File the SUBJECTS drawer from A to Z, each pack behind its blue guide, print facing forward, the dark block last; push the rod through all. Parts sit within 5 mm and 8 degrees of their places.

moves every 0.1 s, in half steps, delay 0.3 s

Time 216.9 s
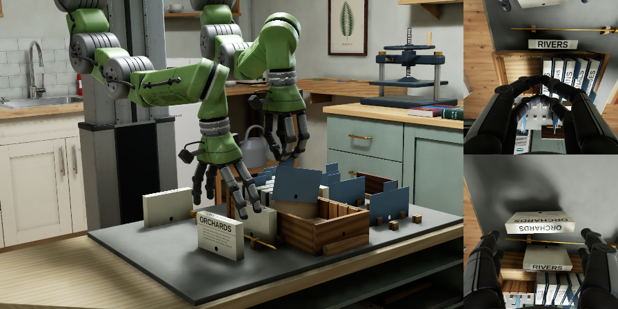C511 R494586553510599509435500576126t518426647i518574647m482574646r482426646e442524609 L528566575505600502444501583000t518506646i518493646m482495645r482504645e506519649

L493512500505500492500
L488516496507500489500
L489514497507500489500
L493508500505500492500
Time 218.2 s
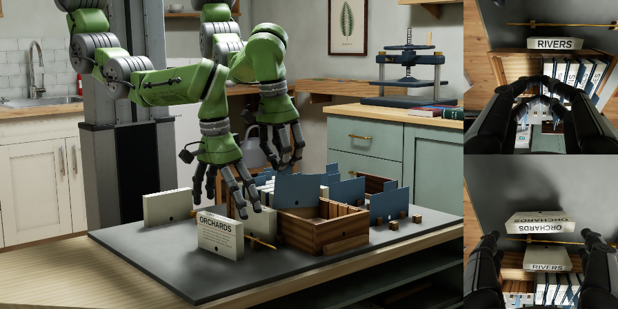C511 R494586553510599509435500576126t518426647i518574647m482574646r482426646e442524609 L526570573514599507444502583000t518506646i518493646m482495645r482504645e503518646

L499490506
L500480504
L502478503
L501482506
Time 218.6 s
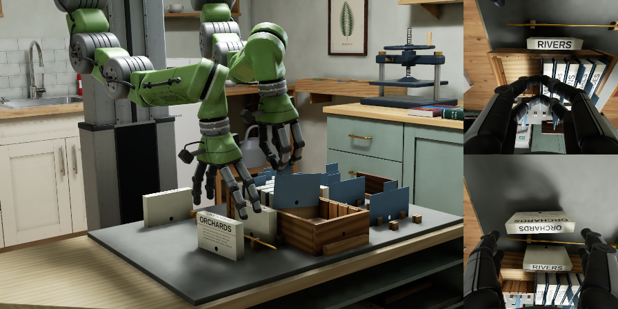C511 R494586553510599509435500576126t518426647i518574647m482574646r482426646e442524609 L526570573514599508444501583000t518506646i518493646m482495645r482504645e503518645

L501488506
L501496506
Lt500493497i500513493
L500500504
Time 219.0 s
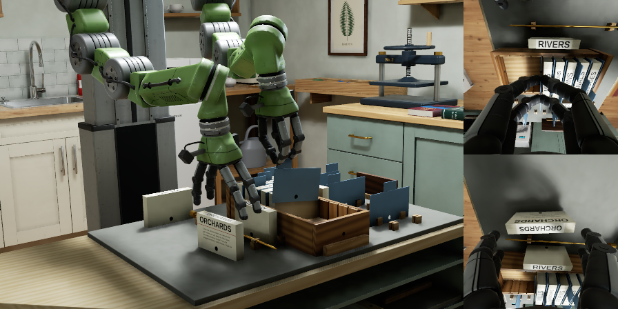C511 R494586552510599509435500576126t518426647i518574647m482574646r482426646e441524609 L526566573514599507444502583000t518506646i518493646m482495645r482504645e503516645

hold
hold
L502500508
L505500511498500501500
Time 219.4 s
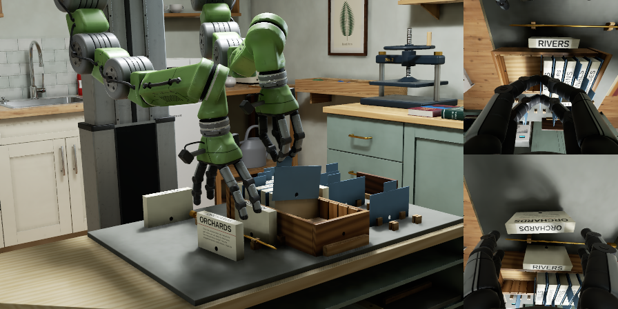C511 R494586553510599509435500576126t518426647i518574647m482574646r482426646e442524609 L526566573514599508444501583000t518506646i518493646m482495645r482504645e503516645

L507502512
L507506512497500499500
L505510509497500499500
L502514508
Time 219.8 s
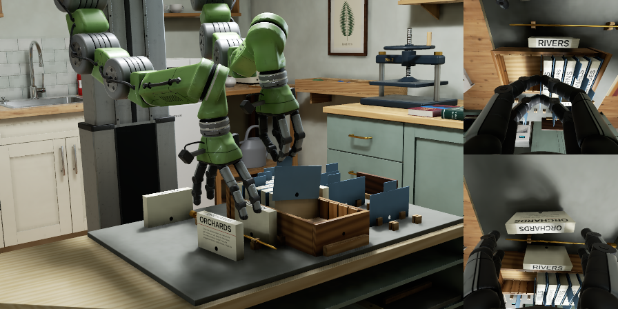C511 R494586552510599509435500576126t518426647i518574647m482574646r482426646e442524609 L526565574513599507444502583000t518506646i518493646m482495645r482504645e503517646

L502514508
L505514509
L501512502502500496500
L493514500506500491500
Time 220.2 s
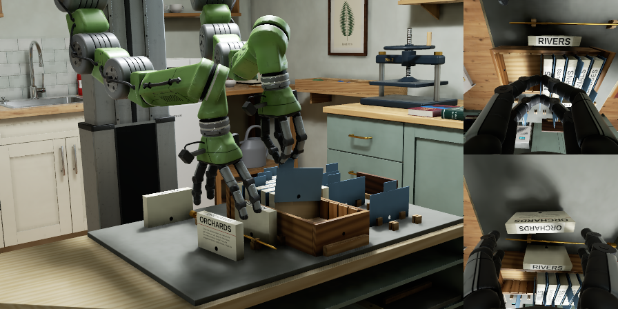C511 R494586553510599509435500576126t518426647i518574647m482574646r482426646e441524609 L527567575513599506444503583000t519506646i518493646m482495645r482504645e503519647

L489514497507500489500
L489514497507500489500
L491512501505500492500
hold
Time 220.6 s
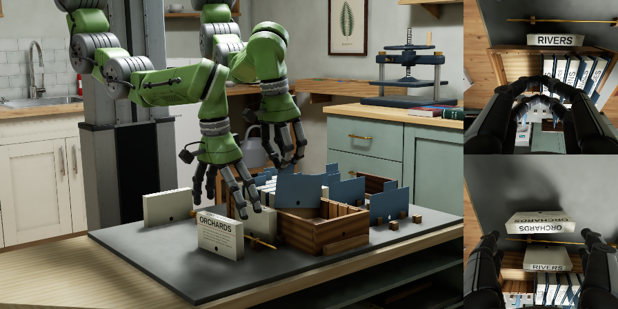C511 R494586553510599509435500576126t518426647i518574647m482574646r482426646e442524609 L527570574517598509444502583000t519506646i518493645m482494645r482505645e502518645

L500512507i500511496
hold
hold
hold
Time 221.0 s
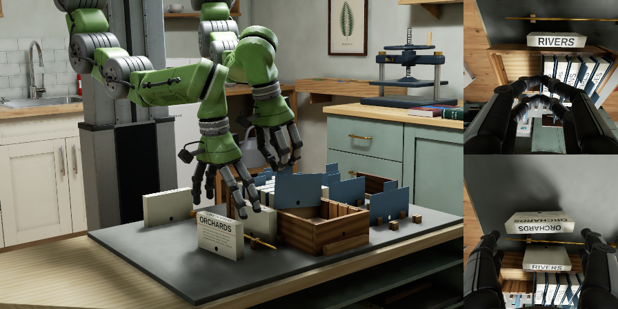C511 R494586553510599509435500576126t518426647i518574647m482574646r482426646e442524609 L526571573522597511444503583000t518507646i518494645m482495645r482504645e500517644

L497510507
L496510505
L497508507
L499504506
